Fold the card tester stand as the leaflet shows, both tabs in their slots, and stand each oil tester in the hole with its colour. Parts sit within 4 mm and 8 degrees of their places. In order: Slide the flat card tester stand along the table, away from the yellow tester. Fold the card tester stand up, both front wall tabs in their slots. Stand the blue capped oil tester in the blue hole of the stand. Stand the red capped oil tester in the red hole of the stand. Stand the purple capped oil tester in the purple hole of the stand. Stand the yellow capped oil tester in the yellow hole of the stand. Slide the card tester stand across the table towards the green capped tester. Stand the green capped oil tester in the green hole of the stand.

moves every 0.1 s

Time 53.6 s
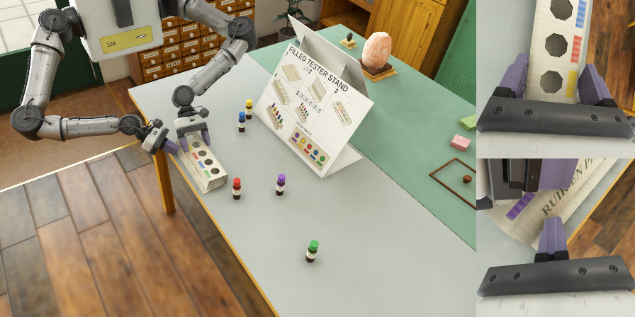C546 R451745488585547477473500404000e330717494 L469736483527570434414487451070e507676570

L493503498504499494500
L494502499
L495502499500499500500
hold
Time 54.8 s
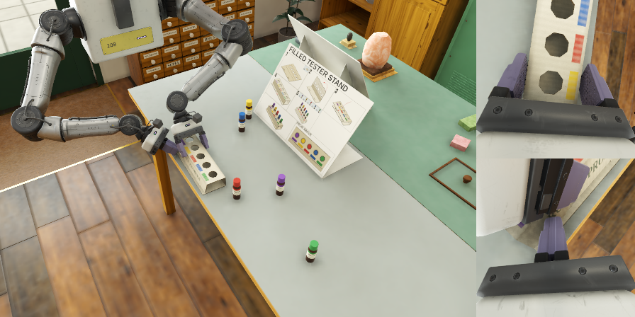C546 R451745488585548477473500404000e330718494 L468740482535570438413499450073e503677566

L498513502499500504500
L499512503
L499512503500499503490
L499512503500499502500
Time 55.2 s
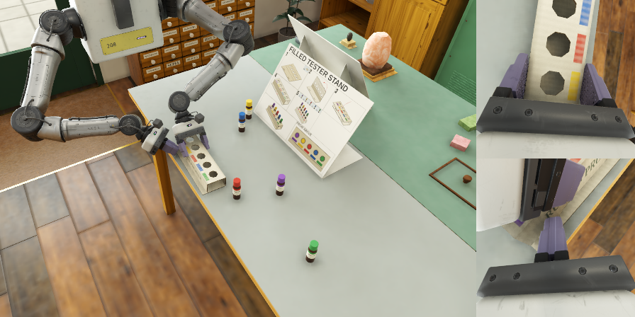C546 R451745488585548477473500404000e330718494 L469741482533570437413496450069e505678567

L500512503
L498512503501499501500
L497512502501499500500
L494511500
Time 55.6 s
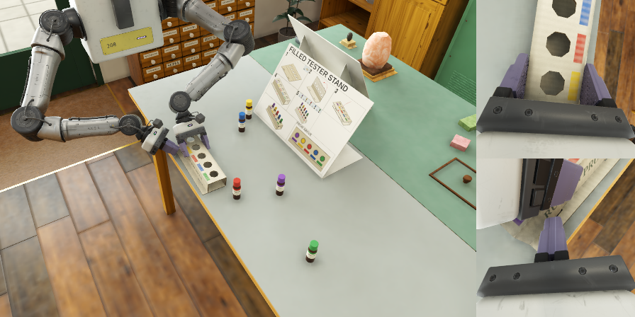C546 R451745488585548477473500404000e330718494 L469741482533570437413496450068e505678567

L493511500
R501508500 L494511500501499500500
L495511501e495502495
L497511502
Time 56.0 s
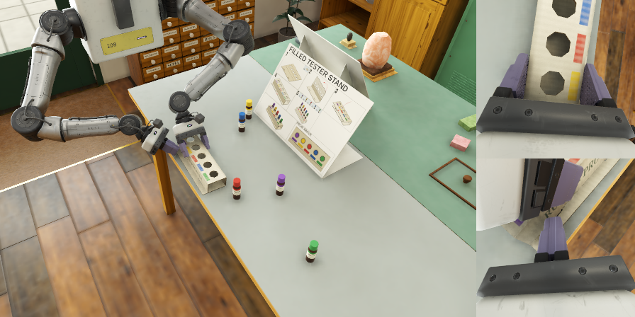C546 R451745488585548477473500404000e330718493 L469741482534570437413497450068e505677567

L498511503
L497512502501499499500
L495514501502499498500
hold
